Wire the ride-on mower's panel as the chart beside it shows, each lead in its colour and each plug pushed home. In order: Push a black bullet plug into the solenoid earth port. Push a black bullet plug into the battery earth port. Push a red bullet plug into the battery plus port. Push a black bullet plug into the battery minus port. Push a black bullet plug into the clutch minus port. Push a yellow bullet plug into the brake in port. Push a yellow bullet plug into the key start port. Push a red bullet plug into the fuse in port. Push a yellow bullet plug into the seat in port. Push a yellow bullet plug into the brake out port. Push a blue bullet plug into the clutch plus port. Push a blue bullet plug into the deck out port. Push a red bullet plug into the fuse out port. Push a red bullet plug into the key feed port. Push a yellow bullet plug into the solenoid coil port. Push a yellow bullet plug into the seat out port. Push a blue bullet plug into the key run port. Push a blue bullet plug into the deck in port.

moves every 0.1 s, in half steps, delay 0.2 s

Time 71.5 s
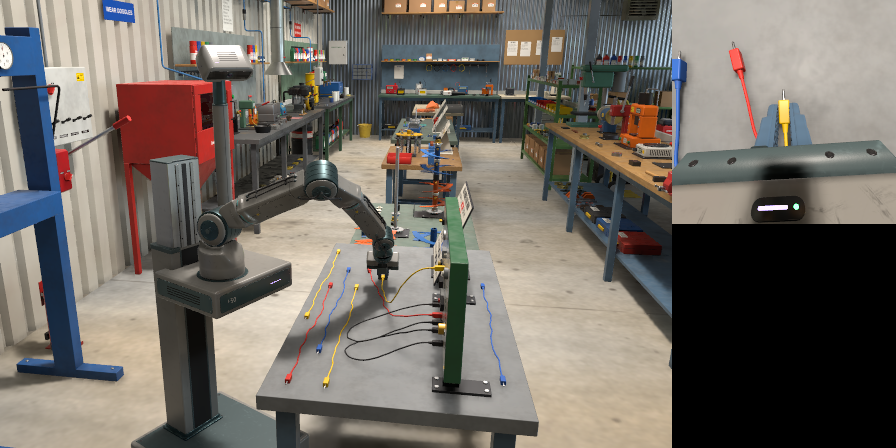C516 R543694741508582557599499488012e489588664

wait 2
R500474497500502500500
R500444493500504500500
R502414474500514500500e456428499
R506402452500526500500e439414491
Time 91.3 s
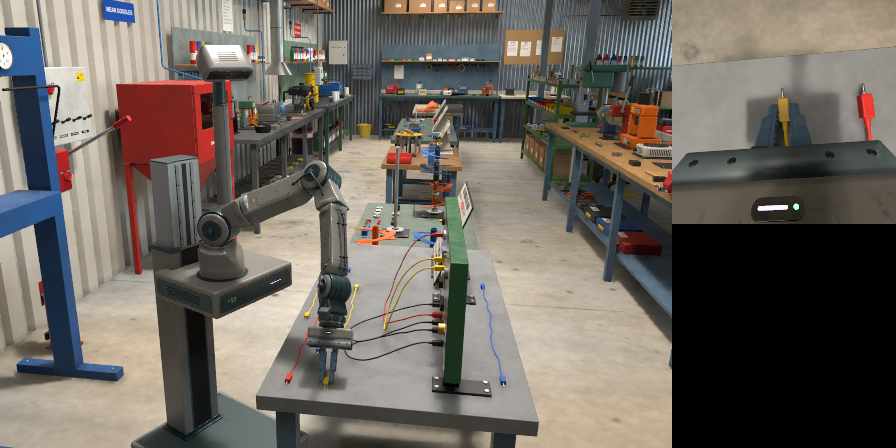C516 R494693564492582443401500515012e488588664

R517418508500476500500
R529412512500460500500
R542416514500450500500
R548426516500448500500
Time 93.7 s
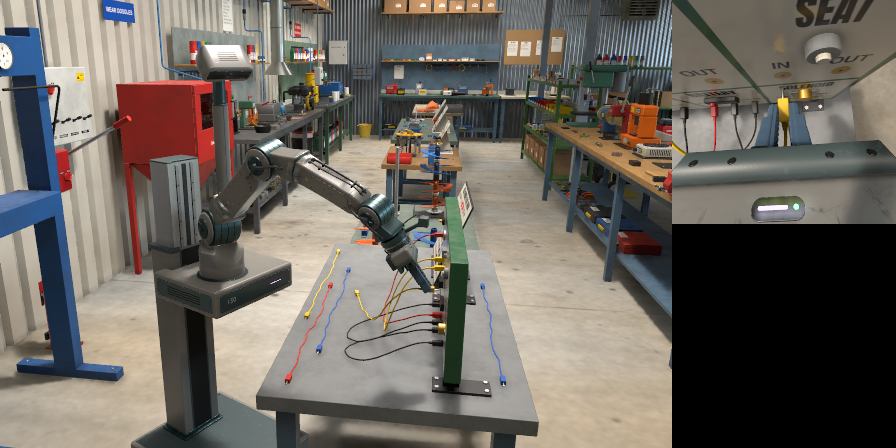C516 R557639581557582490484499401012e454568635

R508500496499500494500
R516500495497500490500
R519502495
R518500499500500497500
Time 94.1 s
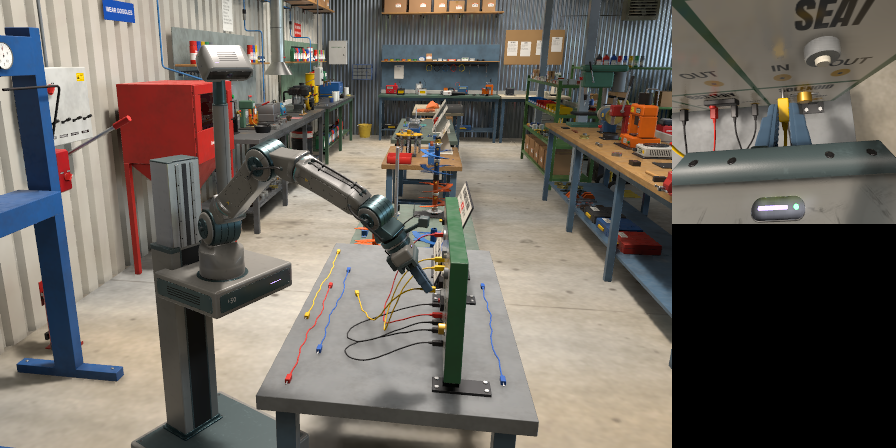C516 R558639581559580489484499401012e454568635

R518500499
R517500498
R521502496
R522502497
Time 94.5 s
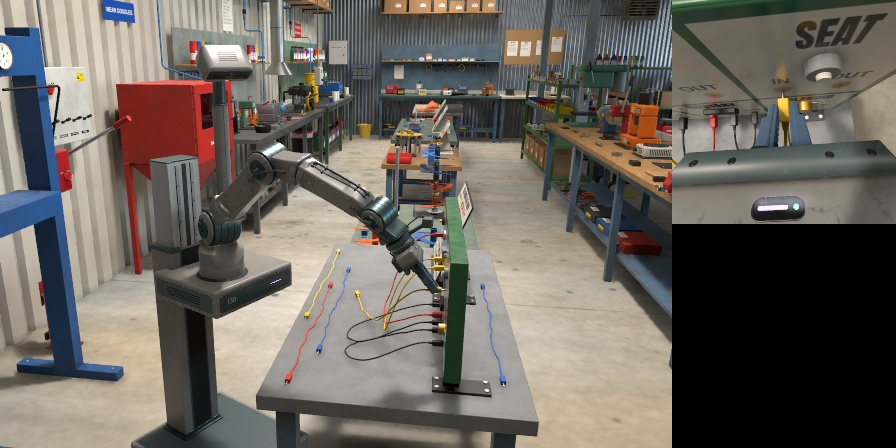C516 R562639580560579490484499401012e456571634

R522502497
R525502497
R524502498
R517502498
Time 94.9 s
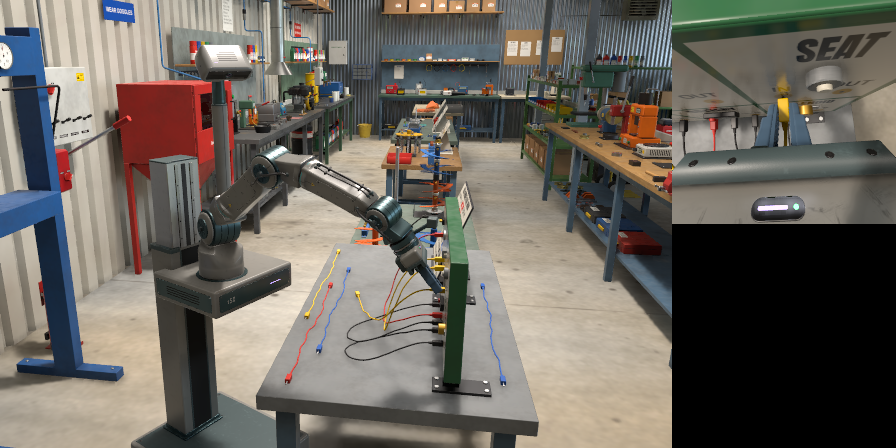C516 R564639580559580490484499401012e459573634

R508502499
R502502501
R499502502
hold
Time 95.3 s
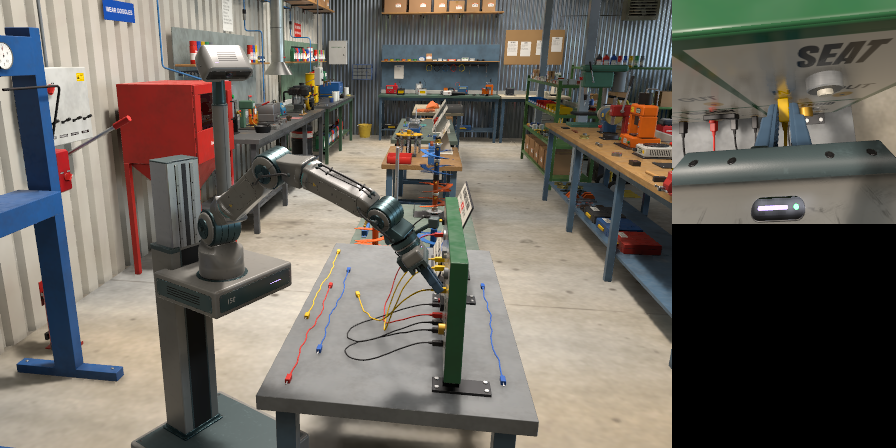C516 R564639580560580489484499401012e458572634

hold
R499502502500500500510
hold
hold
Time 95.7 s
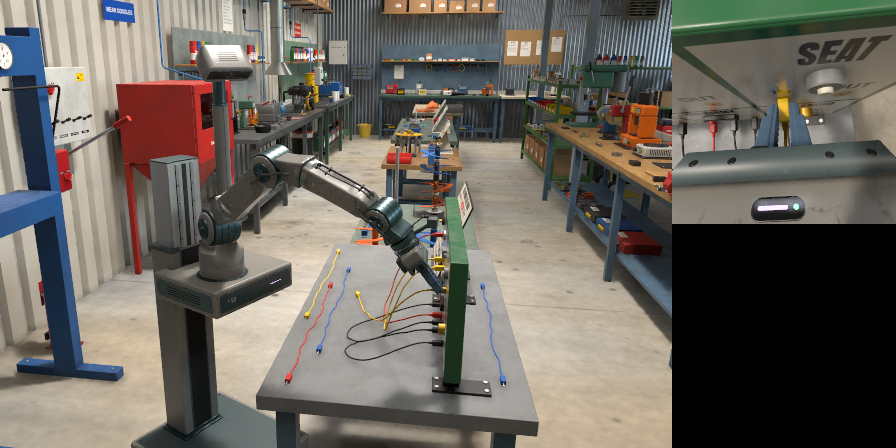C516 R564639580560579489484498401017e458572634

hold
R497496498
R483484502
R466470509500496500500
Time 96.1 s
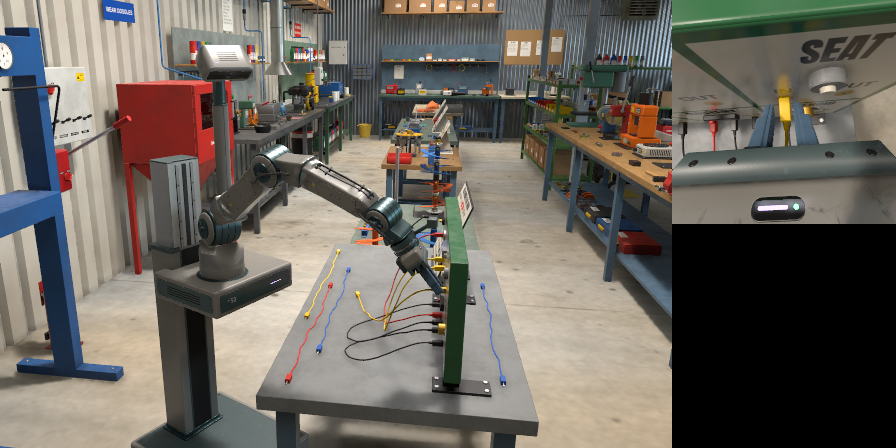C516 R563639580560579489484499401022e457572634

R449460537500486500500
R442462566502474501500
R444474593502462501500
R452490609500454503500
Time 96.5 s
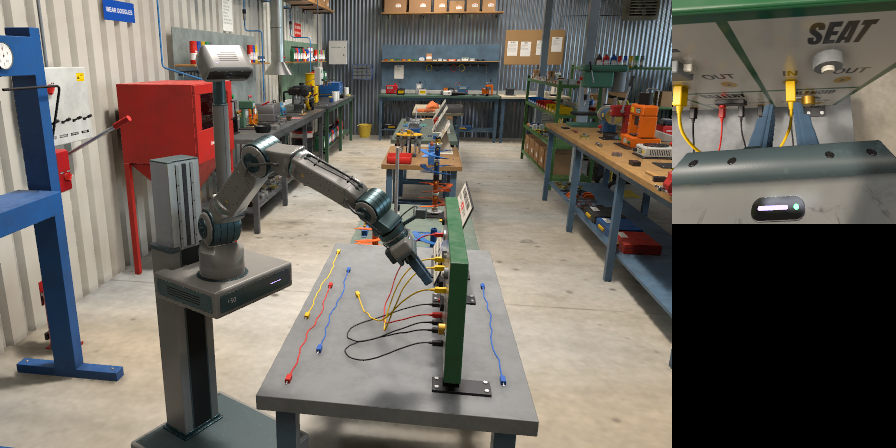C516 R552631590561579497497499400022e447562637

R459506617500450503500
R463514618502450501500
R463520618502450501500
R463526618500450503500
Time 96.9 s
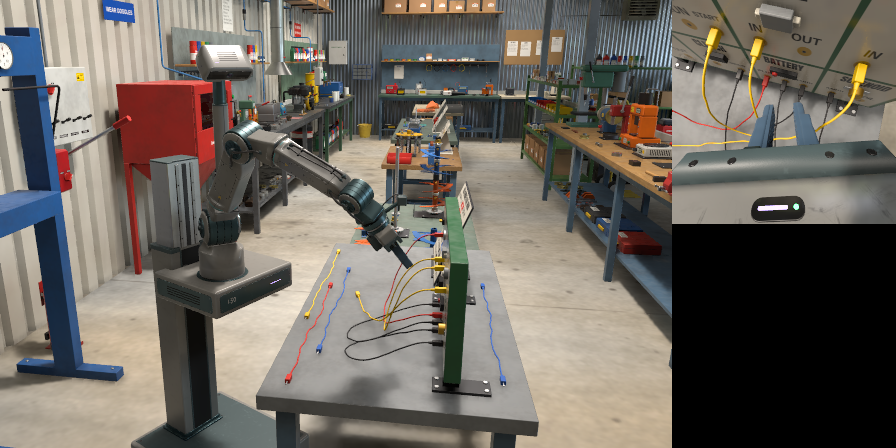C516 R543633614557580518532498405022e436555639

R464532616500450503500
R464536613502450501500
R465540612502452501500
R465544612499454502500
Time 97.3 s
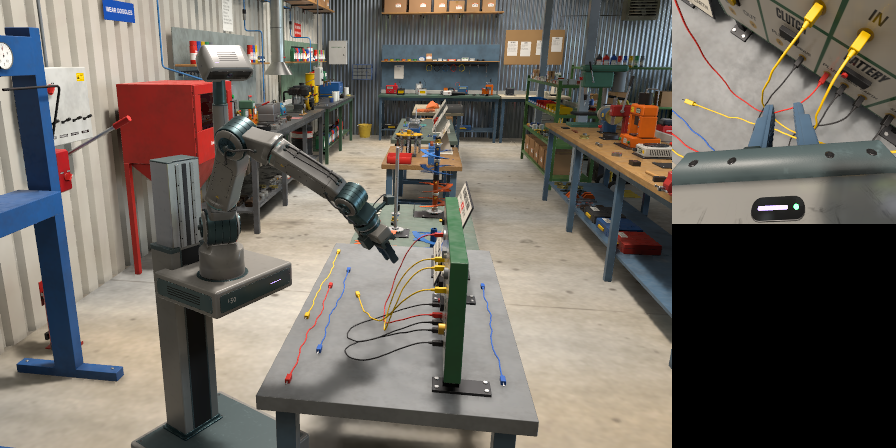C516 R537639636548581534560499420022e433554639

R465546612499452502500
R465548609500452500500
R467550606500454500500
R469552607499454502500
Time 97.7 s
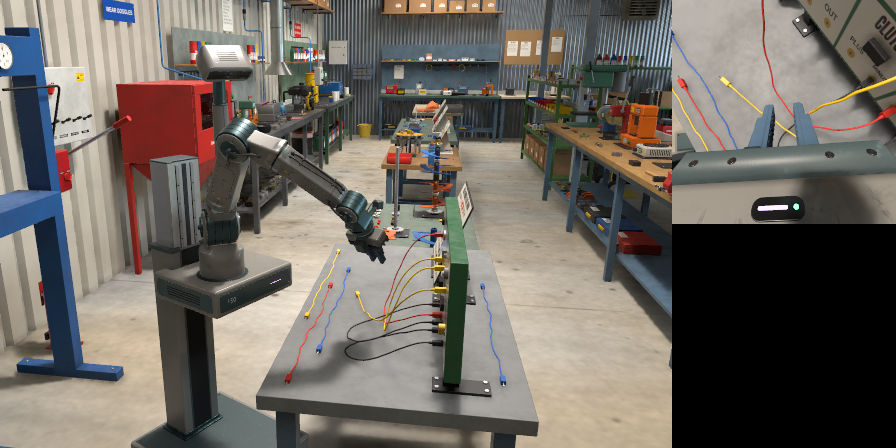C516 R529649660533582548584498445022e435556637

R469554607499454502500
R470558605499454502500
R473562602500454500500
R475568596500456500500
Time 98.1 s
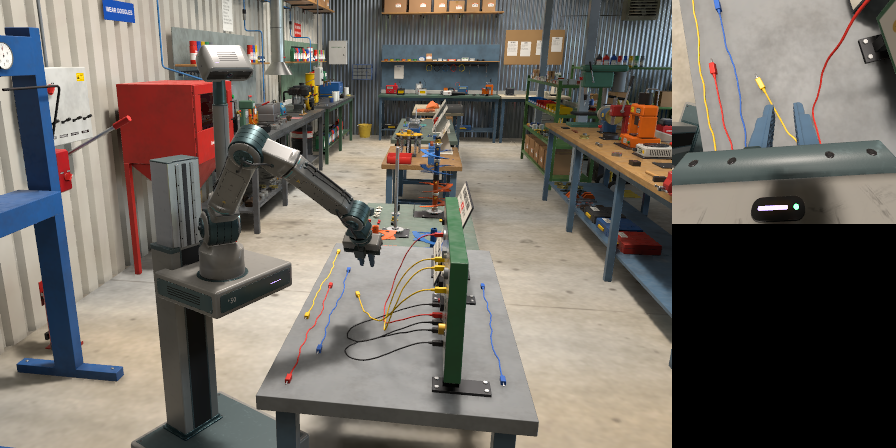C516 R522662685512582556598499481022e445561636

R478572581500462500500
R486574562500472500500
R492566537500484500500
R496550515500492500500
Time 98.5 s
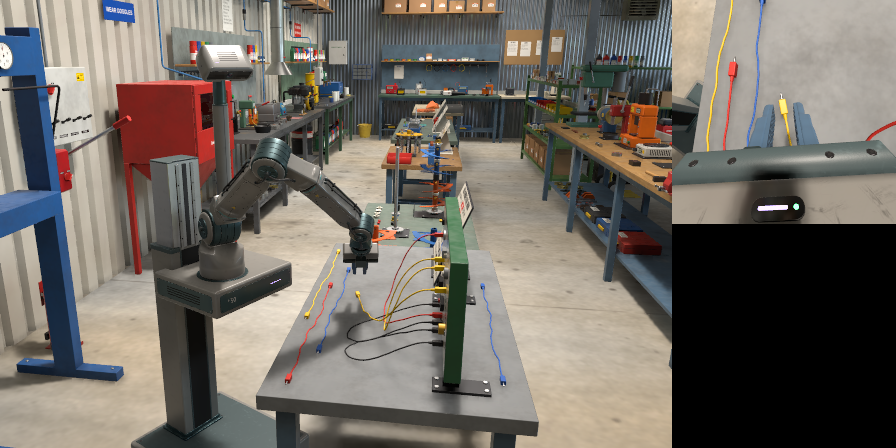C516 R518676700498582557600499505022e460571637

R498526503
hold
hold
hold
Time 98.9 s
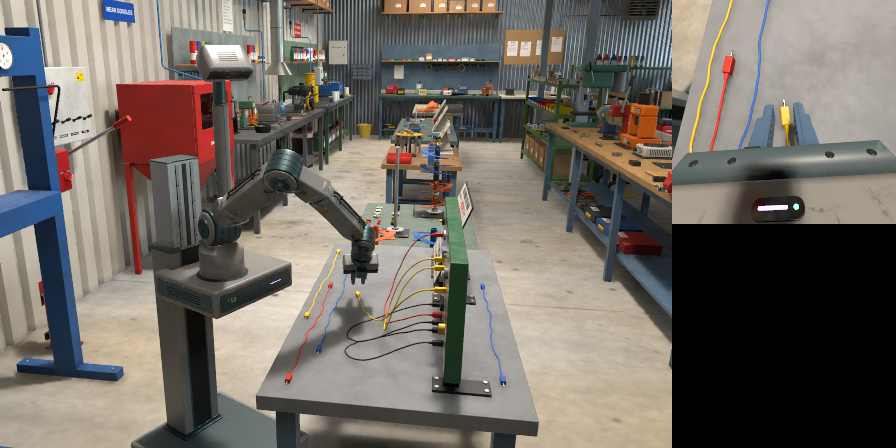C516 R518683702496582557600499508022e464576636

hold
hold
R500518500500498500500
R500536500500494500500
R501544498
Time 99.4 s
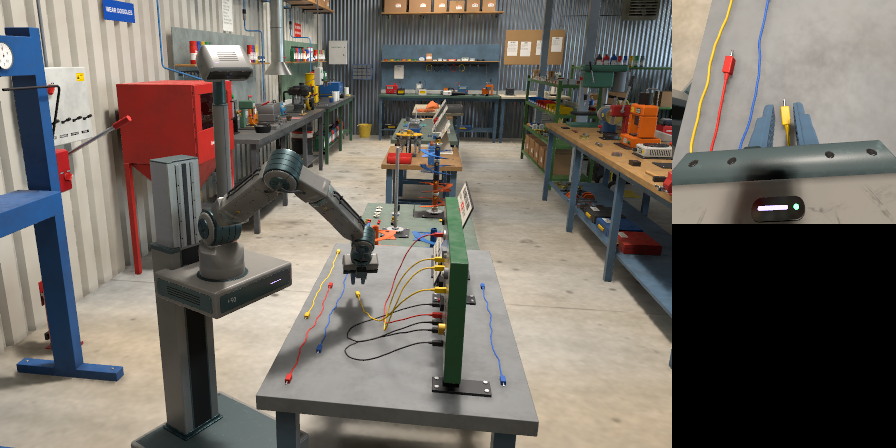C516 R518684702496582557600499509022e465577636

R500542500500496500500
R498532499
R500522500
R500510500
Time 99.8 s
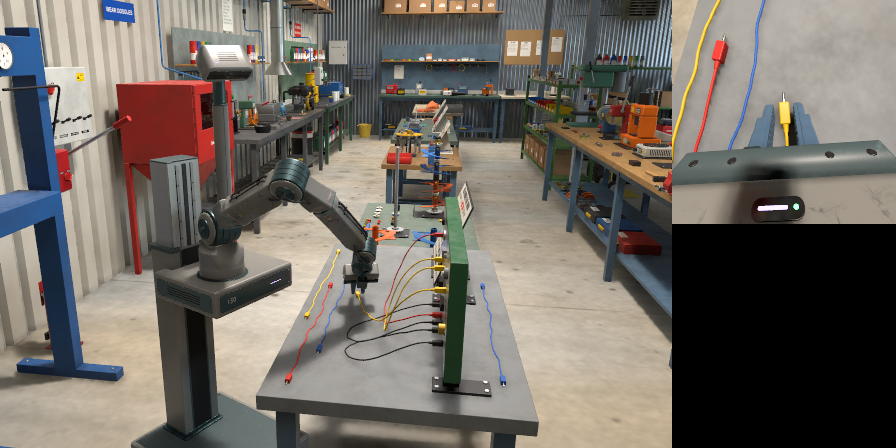C516 R518693702494582557599499512022e469583635

R500504500
hold
R500502500500500500478
hold
hold
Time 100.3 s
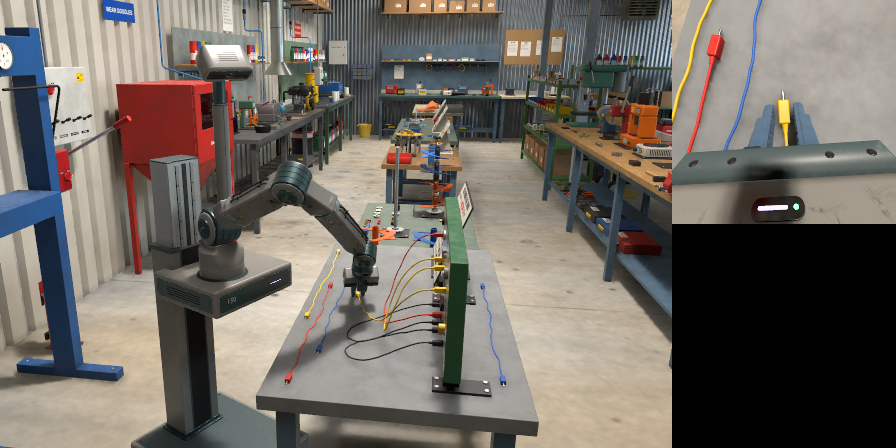C516 R518694702494582557599499512022e469584635

hold
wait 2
R500474500500502500500
R501444496500506500500
R504414475500518500500
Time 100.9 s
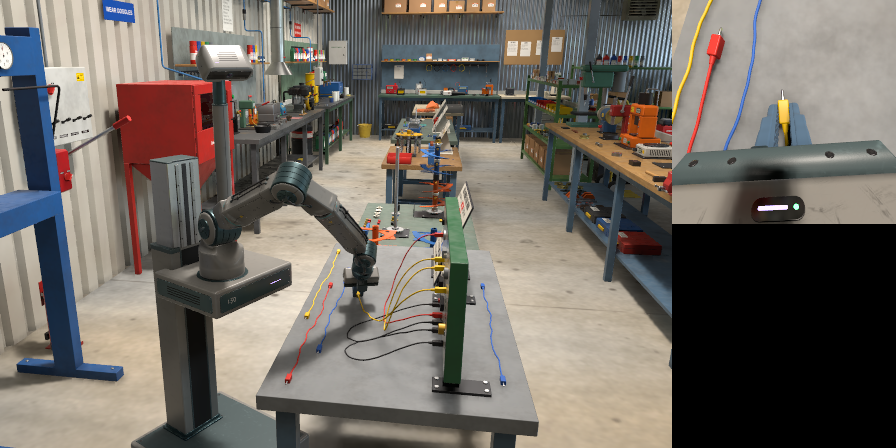C516 R518694702494582557599499512012e468583635

R511400453500530500500e428424503
R515400434500542500500e416424504
R519408422502548501500e414434505
R521414413502552501500
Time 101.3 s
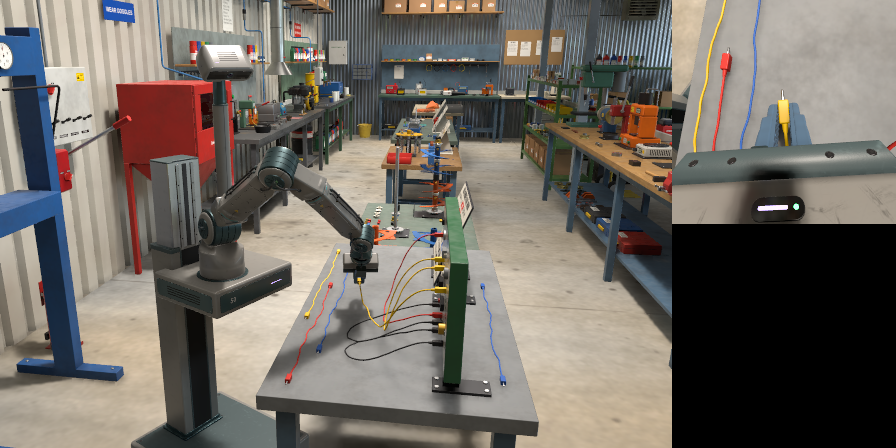C516 R520675695504582557600499495012e454567636

R525416408500552500500
R526418407500552500500
R527422405500552500500
R529424402500552500500
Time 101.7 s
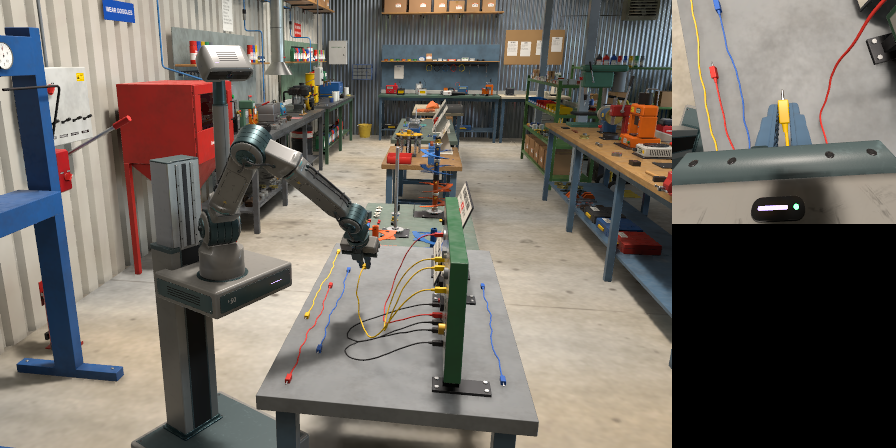C516 R524656676525582551591499458012e437555640

R530428397500552500500
R533438394500552500500
R533448394500552500500
R535458394500552500500
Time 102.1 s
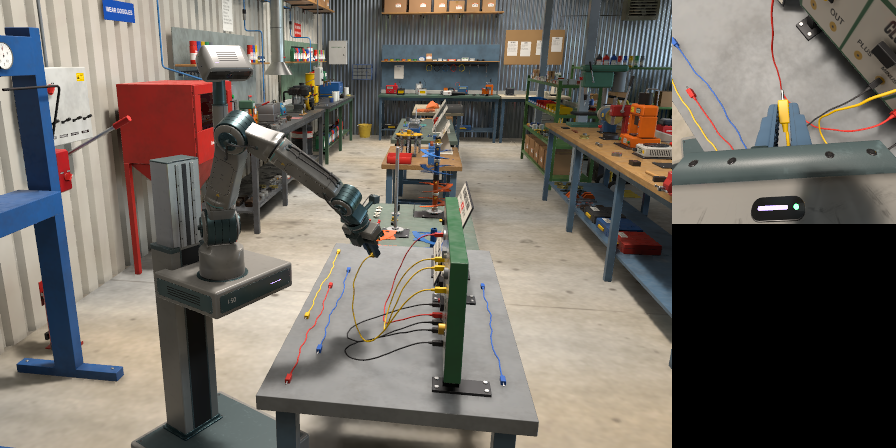C516 R530640655542582538568499427012e430549646

R537470395498552499500
R539486396498552499500
R540500397498554499500
R547514398500554500500
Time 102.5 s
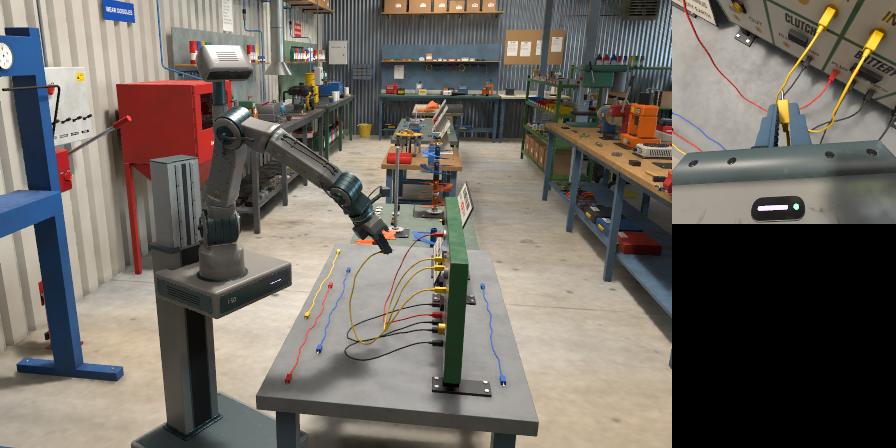C516 R538632632554582520535499406012e432548648

R552524402500552500500
R561532413498546499500
R563532430497536500500
R560522458497522500500
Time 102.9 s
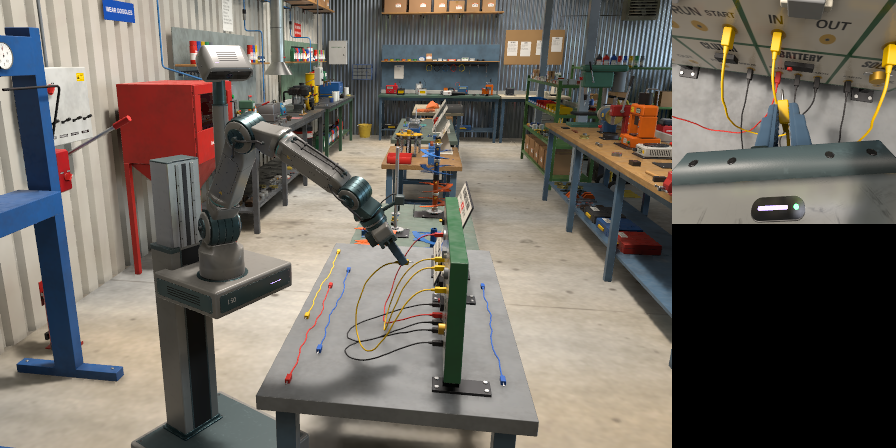C516 R548635611558582499498500400012e444554647

R547512481
R526504495
hold
hold
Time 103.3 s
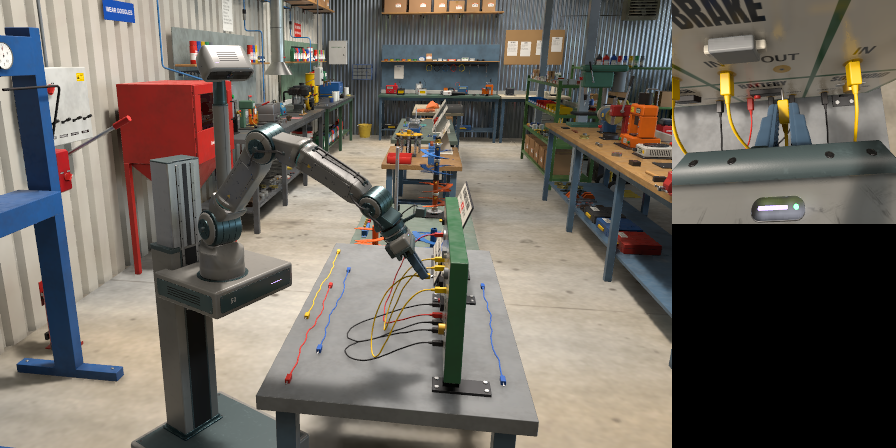C516 R560639603557582490484499401012e454560646

hold
hold
R500500500
hold
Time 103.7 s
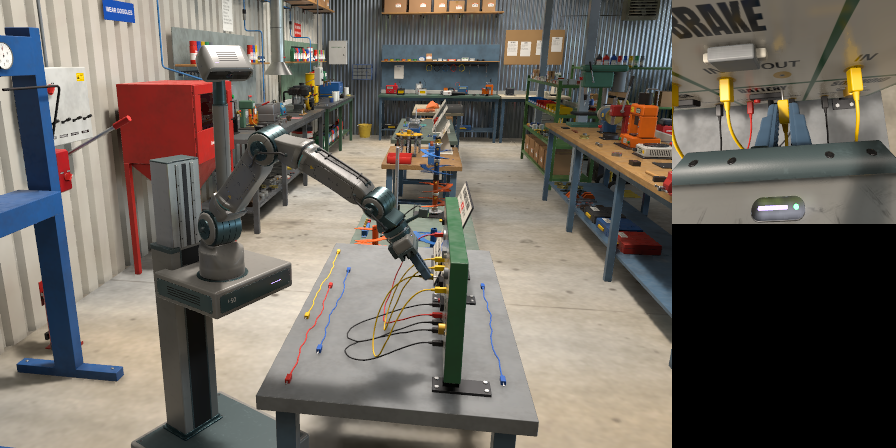C516 R560639603557582490484499401012e454560646

R506500499501500498500
R515500496500500497500
R519500495500500497500
R518500496500500497500
R517500498
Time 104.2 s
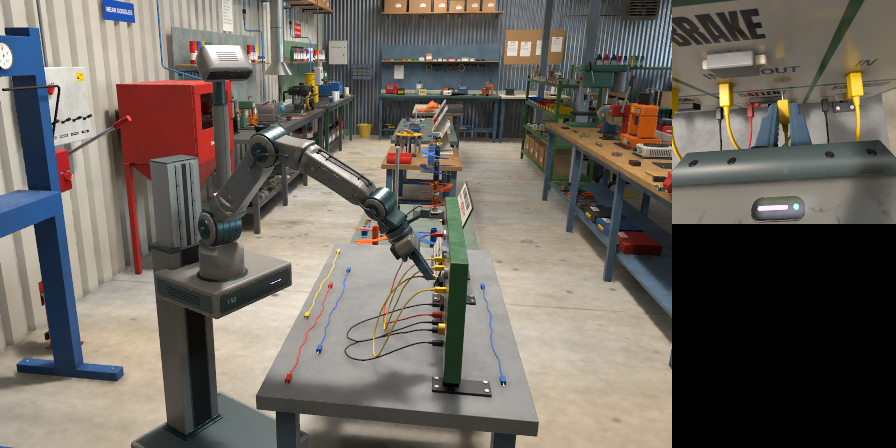C516 R563639602558581490484499401012e455561645

R518500499
R520500497
R522500497
R523500500
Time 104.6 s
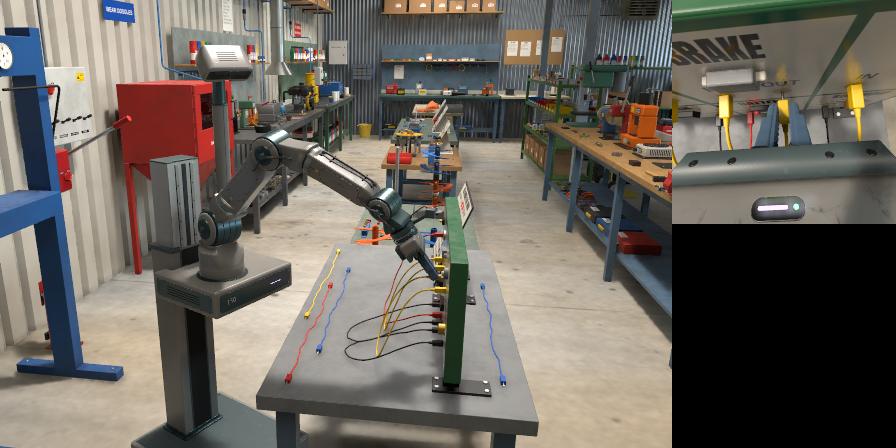C516 R566639601558581490484499401012e458563645

R521500499
R523500500
hold
R509500502
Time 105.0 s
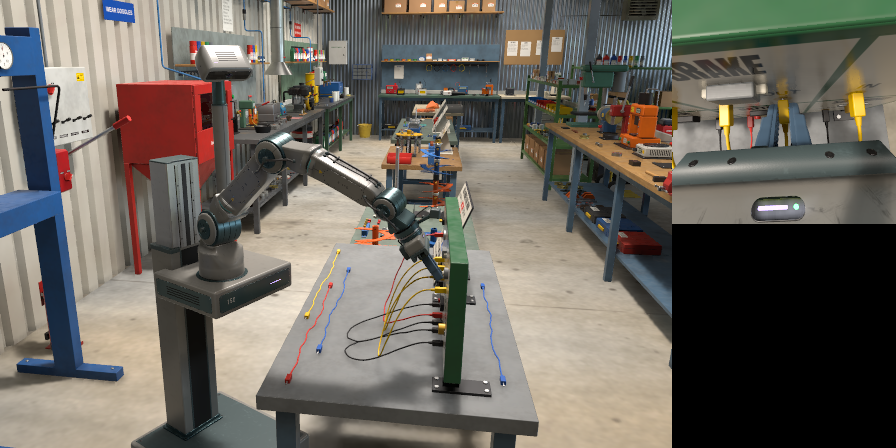C516 R568639601558581490484499401012e460565645

R500500503
R495500504
hold
hold
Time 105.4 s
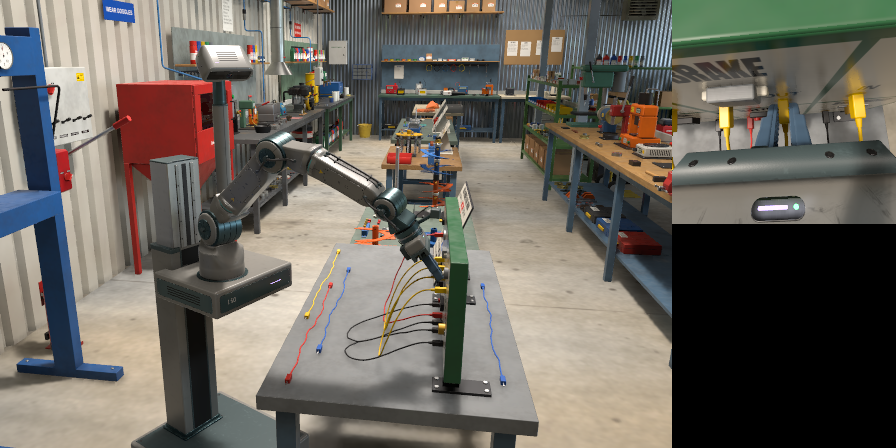C516 R568639601559580489484499401012e459564645

R499498502500500500500
hold
hold
hold
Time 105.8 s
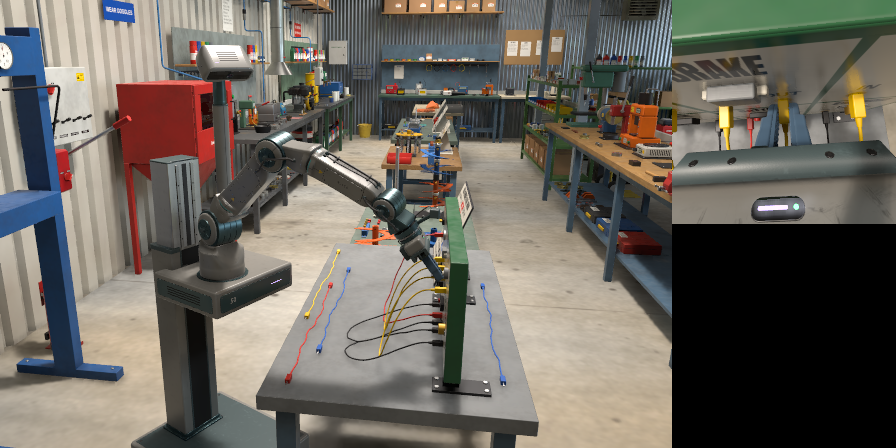C516 R568639601559580489483499401012e459564645

R500500500500500500500
hold
hold
hold
R499500502500500500510
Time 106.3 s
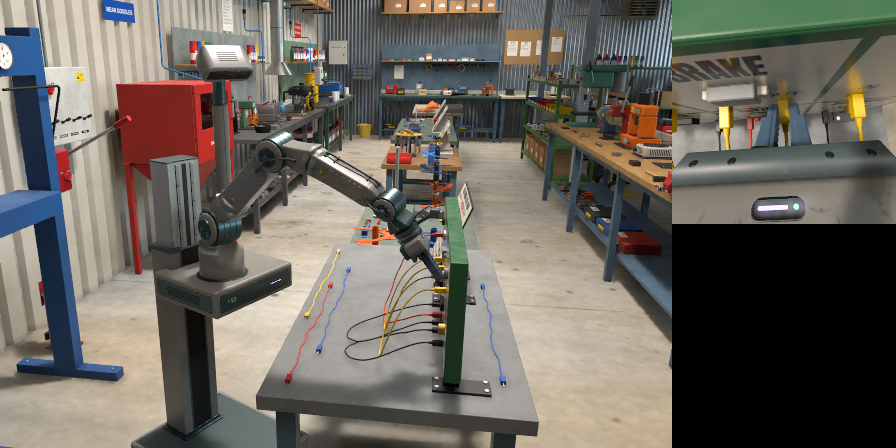C516 R568639601559580489483499401012e459564645

hold
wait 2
R498498499
R484486501
R465472506
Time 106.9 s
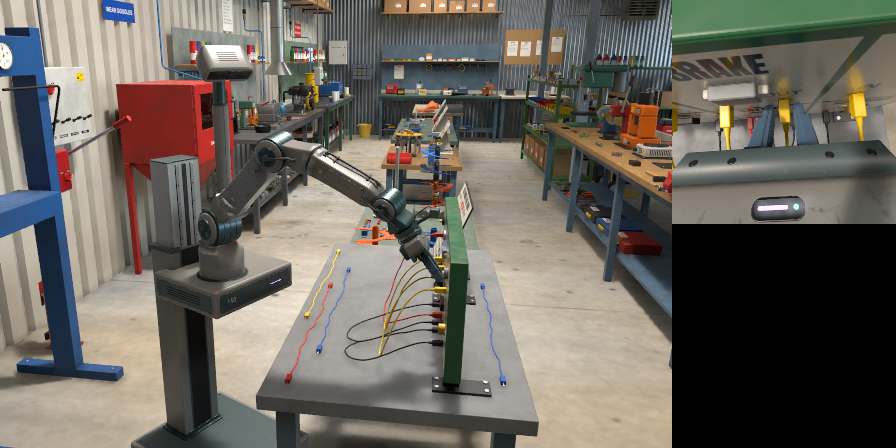C516 R567639601559580489483498401022e459564646

R436462509502510501500
R410462509502528501500
R403480509502544501500
R408502508500552503500
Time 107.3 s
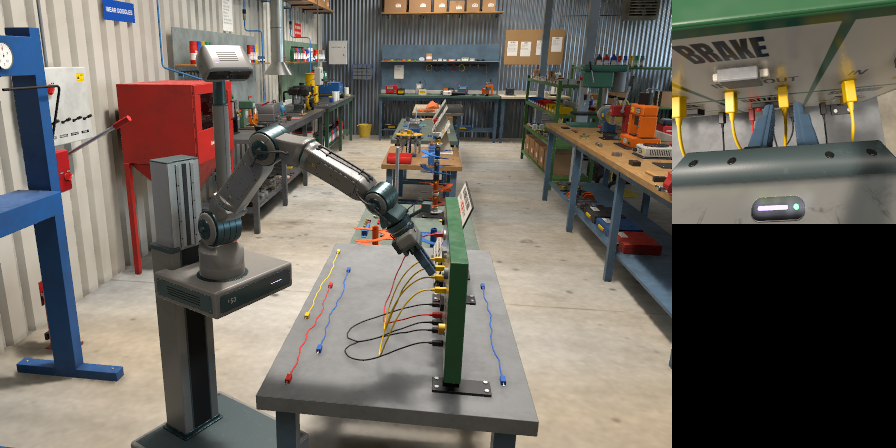C516 R558633602558580486478499402022e449554652

R415524506500554503500
R415534506500554500500
R412546503500556500500
R412556503500556503500
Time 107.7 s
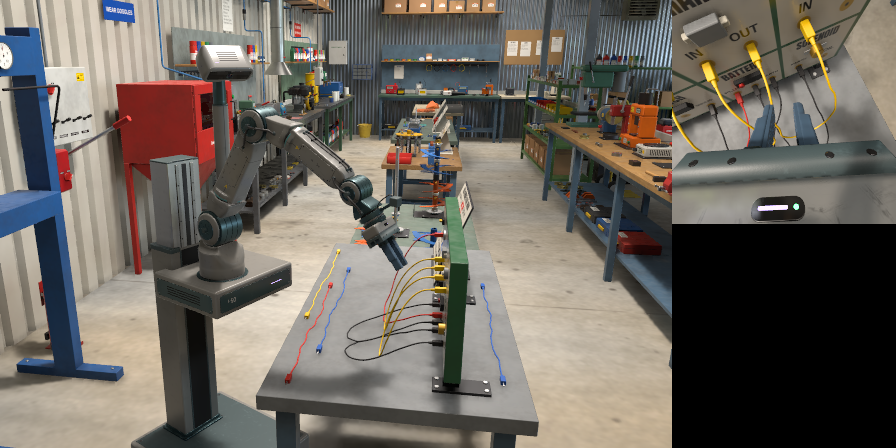C516 R538634604549581467444500417022e445545669

R414564505500556503500
R412568506500556503500
R412570506500556503500
R414572505499556502500
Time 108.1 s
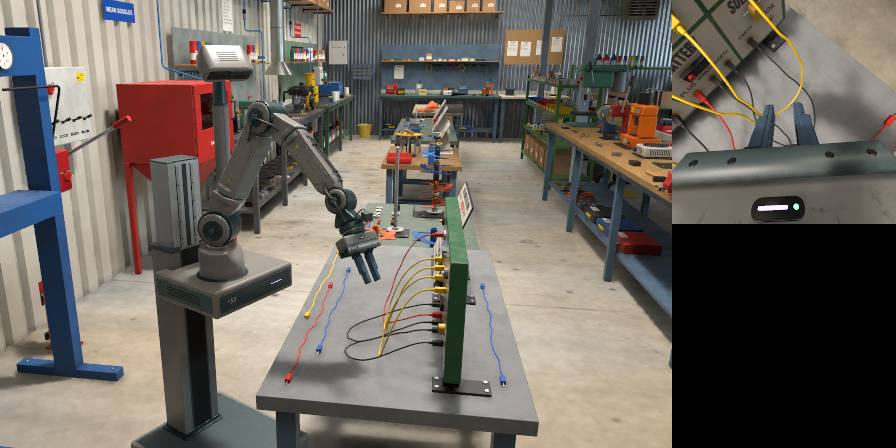C516 R519646605532581451416501446022e452546685

R415574503499556502500
R416574504499556502500
R422578503500554500500
R432584504500548500500
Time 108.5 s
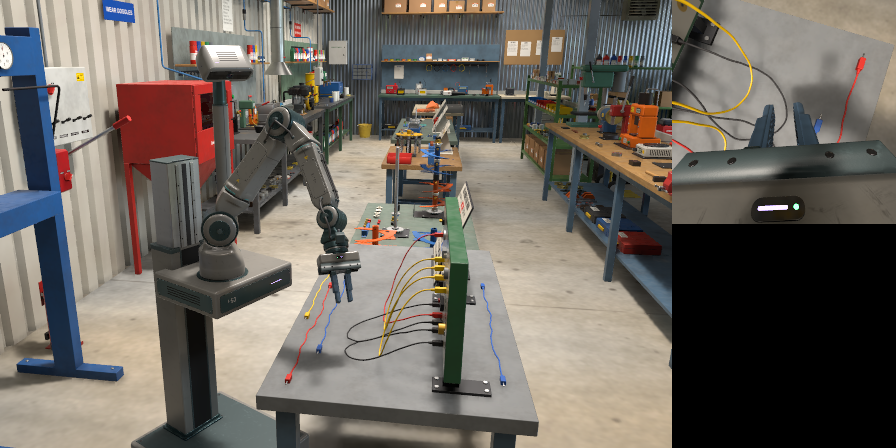C516 R501662606510582443401501484022e466556697

R452580504500534500500
R476566502500516500500
R489540502502506501500
hold
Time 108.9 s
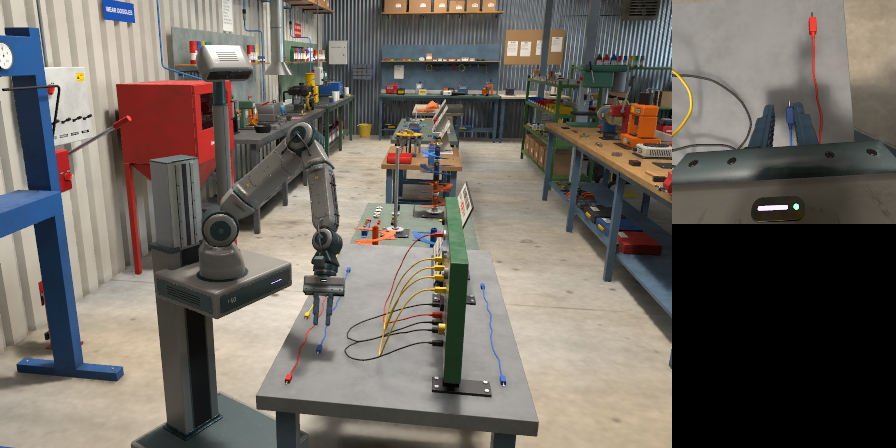C516 R488680607492582443401501515022e479568699

R500502500
hold
hold
hold
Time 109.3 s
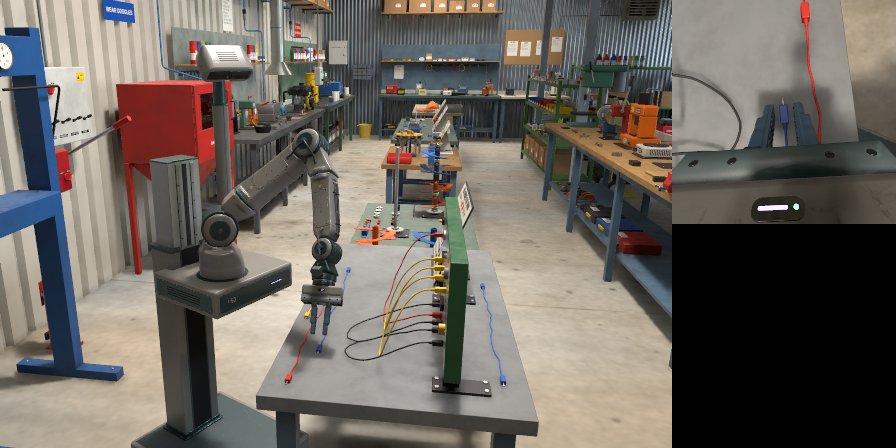C516 R488683607491582444401500516022e480569698

R502516501
R503534500500498500500
R501542498
R501542498
R500532500
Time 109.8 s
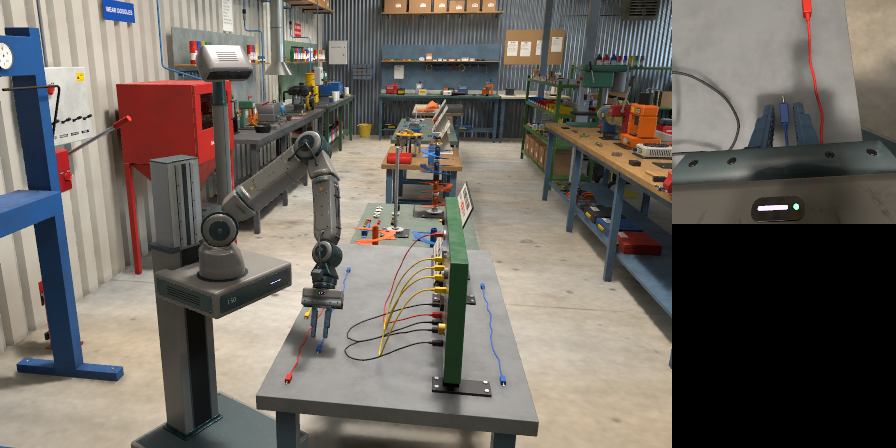C516 R488688607492582443401500515022e483573696

R500522500
hold
hold
R500500500500498500478
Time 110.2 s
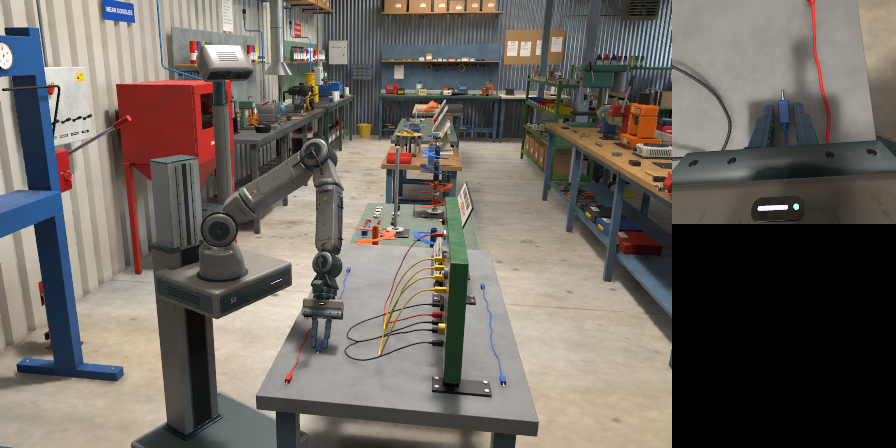C516 R488693607492582443401500515022e486577695

hold
R500500500
hold
hold
